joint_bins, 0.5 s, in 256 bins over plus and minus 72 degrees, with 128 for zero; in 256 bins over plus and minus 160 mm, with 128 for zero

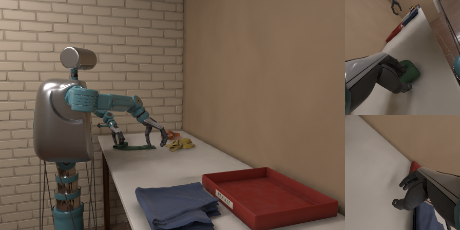R joints 59 96 -60 135 54 -62 63, 399 -395 183, 0 0 -100, 98 -21 0, 42, tips 16 19 124, 21 75 125, 4 75 125. L joints 52 84 -84 109 135 -27 -85, 358 307 27, 8 -18 -98, -42 89 -20, 33, tips 15 -23 125, 21 -72 125, 4 -71 125. Torso joints 324. Base. Camera -40 -1695 520, 37 92 -14, 93 -37 1

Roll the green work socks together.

128 128 128 128 128 128 128 112 128 128 128 128 128 128 128 128 128 127 127 128 127 129 128 127 89 128 128 128 128 128 128 128 128 128 128 128 128 128
